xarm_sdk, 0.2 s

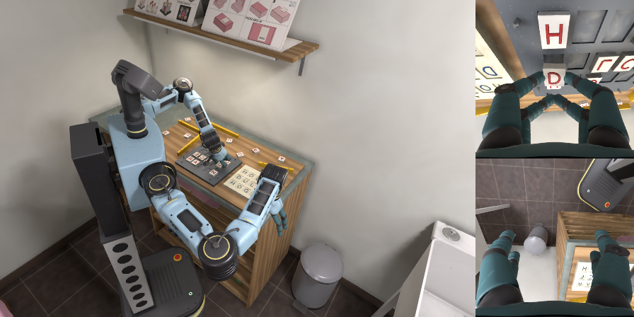R 392 -344 163, 0 0 -100, -50 86 0, 112, tips 19 -66 131, 19 66 131, -19 66 131, -19 -66 131. L 426 122 67, 36 25 -90, -44 90 7, 23, tips 18 19 130, 19 -20 131, -19 -5 126, -19 5 126. Base. Camera -15 -844 967, 37 68 -64, 90 -44 5
right.set_servo_cartesian([392.1, -343.9, 162.9, 179.8, -0.1, -149.8])
right.set_gripper_position(850)
right.move_thumb(18.6, -66.0, 131.1)
right.move_index(18.6, 65.9, 131.1)
right.move_middle(-18.6, 66.0, 131.1)
right.move_ring(-18.6, -65.9, 131.1)
left.set_servo_cartesian([426.2, 121.9, 67.4, 175.5, 25.7, -156.0])
left.set_gripper_position(174)
left.move_thumb(18.4, 18.9, 129.8)
left.move_index(18.6, -20.2, 130.9)
left.move_middle(-18.6, -5.0, 126.1)
left.move_ring(-18.6, 4.8, 126.0)
base.move(0.0, 0.0, 0.0)

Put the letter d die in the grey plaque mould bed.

right.set_servo_cartesian([392.1, -343.8, 162.9, 179.8, -0.1, -149.8])
right.move_thumb(18.6, -65.8, 131.2)
right.move_index(18.6, 65.7, 131.2)
right.move_middle(-18.6, 65.7, 131.2)
right.move_ring(-18.6, -65.7, 131.2)
left.set_servo_cartesian([424.8, 122.6, 55.9, 175.4, 25.7, -156.2])
left.set_gripper_position(64)
left.move_thumb(18.5, -6.9, 117.4)
left.move_index(18.6, 20.8, 105.8)
left.move_middle(-18.6, 20.0, 108.3)
left.move_ring(-18.6, -19.9, 109.0)
base.move(0.0, -0.1, 0.0)
